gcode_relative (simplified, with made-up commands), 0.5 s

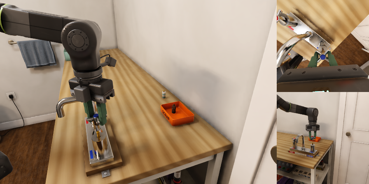R 307 -504 981, 0 0 -100, 9 -100 0, 32. Camera 22 -834 1262, 76 49 -44, 52 -85 -5

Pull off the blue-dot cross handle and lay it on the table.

G91 G1 X54.7 Y-15.5 Z-27.1 A0.0 B0.0 C0.0 S0.3
